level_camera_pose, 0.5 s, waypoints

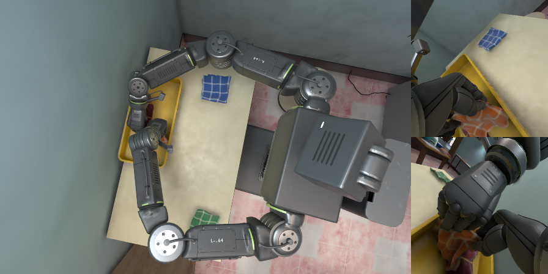R -241 886 100, -5 97 -25, -20 -25 -95, 0, tips 12 28 105, 18 41 105, 4 40 106, -11 39 102, -24 40 92. L -168 891 84, -5 97 -24, -20 -25 -95, 0, tips 10 -34 104, 18 -43 106, 1 -43 106, -11 -39 102, -24 -40 92. Base. Camera 995, 0 100 8, 100 0 0
R440722275495597475480475405000t500500500i500500500m500500500r500500500l500500500 L458723271495597476480475405000t500500500i500500500m500500500r500500500l500500500 B500500500

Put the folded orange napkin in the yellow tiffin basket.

R442725284494595470480470407000t504531485i497482491m500490494r500501500 L460727280494595470480469407001t506473486i498517492m502509495
